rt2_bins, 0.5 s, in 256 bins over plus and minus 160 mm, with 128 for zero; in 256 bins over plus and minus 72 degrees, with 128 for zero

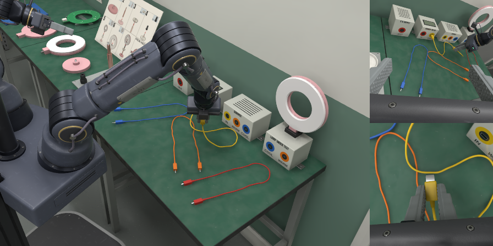R 508 -336 90, 34 20 -92, 52 -85 1, 16. L 372 142 345, 58 -70 -42, -57 -72 40, 110. Base. Camera -419 -875 934, 65 43 -63, 57 -82 2

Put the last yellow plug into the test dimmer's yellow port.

0 163 119 117 129 128 69 255 128 128 128 128 128 128 0 128 128 128
